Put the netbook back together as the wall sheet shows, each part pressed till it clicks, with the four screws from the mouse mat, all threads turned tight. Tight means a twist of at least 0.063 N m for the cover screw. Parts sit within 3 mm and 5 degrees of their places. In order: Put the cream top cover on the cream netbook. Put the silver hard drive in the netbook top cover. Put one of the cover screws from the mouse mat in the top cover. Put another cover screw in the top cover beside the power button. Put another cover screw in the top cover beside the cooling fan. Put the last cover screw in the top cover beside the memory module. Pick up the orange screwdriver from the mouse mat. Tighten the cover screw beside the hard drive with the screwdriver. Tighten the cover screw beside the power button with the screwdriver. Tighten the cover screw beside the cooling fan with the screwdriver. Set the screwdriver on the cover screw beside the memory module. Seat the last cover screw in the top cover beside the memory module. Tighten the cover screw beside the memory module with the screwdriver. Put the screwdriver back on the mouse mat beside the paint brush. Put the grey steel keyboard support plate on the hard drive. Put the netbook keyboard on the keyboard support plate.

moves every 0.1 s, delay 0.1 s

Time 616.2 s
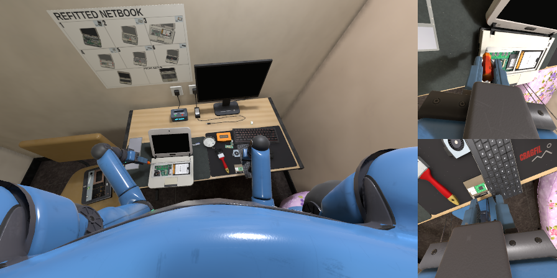C560 R551690318500600500599500489030e549651240 L404692321542590514590457503020e431649253 E495560

L501507499500500495500
hold
hold
L501503500500500500500
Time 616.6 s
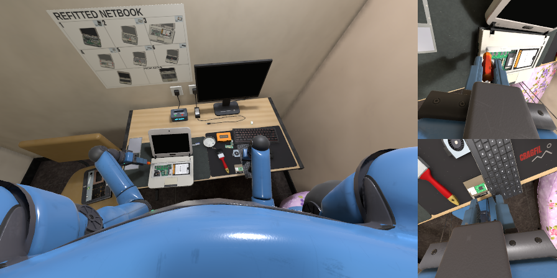C560 R551690318500600500599500489030e549651240 L404693320549586514587450503020e429649253 E495560

hold
hold
L502502500
L502501500500500501500
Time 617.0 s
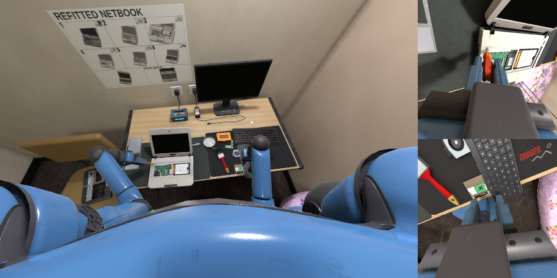C560 R551690318500600500599500489030e549651240 L404693321549586515587450502020e429649253 E495560

L502499500500501502500
L502497501
L502495501499500502500
L503493501499500503500
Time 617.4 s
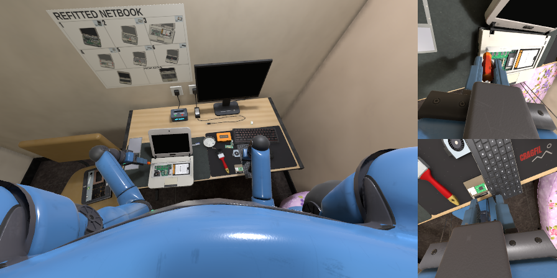C560 R551690317500600500599500489030e549651240 L405693320547587514588452502020e430649253 E495560

L505493501498500508500
L508494502497499513500
L511495503496499517500
L513496503496500519500
